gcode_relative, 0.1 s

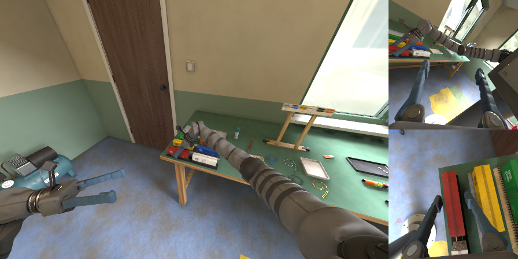R 734 -92 42, 31 43 -85, 81 -59 0, 61. L 408 147 269, 6 -100 -7, -91 -8 41, 124. Camera 105 -24 645, 79 -23 -56, -27 -96 0

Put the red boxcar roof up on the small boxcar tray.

T1 G91 G1 X0.0 Y0.0 Z0.0 A0.0 B0.0 C0.0 S27.9
